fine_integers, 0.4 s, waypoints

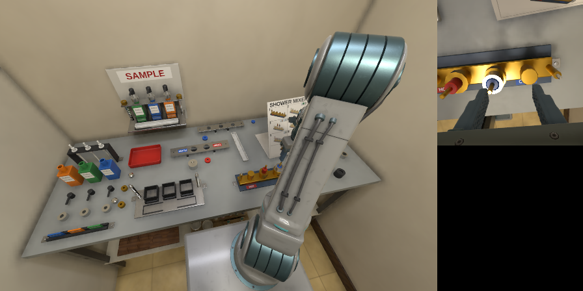R 377 -262 145, 1 0 -100, -2 -100 0, 57. Base. Head -12 49. Camera 0 134 736, 65 -13 -75, -20 -98 0
37684,-26188,14497,-31410,302,-119,5686,0,0,0,-2051,8504

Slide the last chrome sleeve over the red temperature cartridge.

39358,-42047,13782,-31381,1908,-985,5686,0,-1,-5,-2057,8504
